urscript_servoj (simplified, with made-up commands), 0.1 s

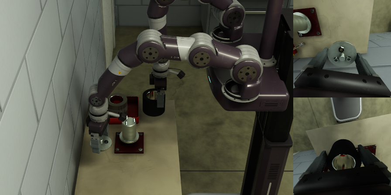R joints -16 45 29 113 1 -6 14, 329 -114 159, 0 0 -100, -1 100 0, 93. L joints 0 71 2 72 0 35 -15, 561 184 174, 1 0 -100, 26 97 0, 83. Torso joints 910. Base. Camera 385 1449 1367, 0 -79 -61, -100 0 0
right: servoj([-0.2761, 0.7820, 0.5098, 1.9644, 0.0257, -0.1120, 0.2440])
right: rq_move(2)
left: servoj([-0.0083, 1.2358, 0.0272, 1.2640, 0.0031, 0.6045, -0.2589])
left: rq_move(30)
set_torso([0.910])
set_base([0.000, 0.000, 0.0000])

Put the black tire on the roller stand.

right: servoj([-0.3397, 0.6918, 0.4227, 1.9827, -0.0292, 0.0406, 0.3616])
right: rq_move(109)
left: rq_move(57)
set_base([0.000, 0.000, -0.0002])
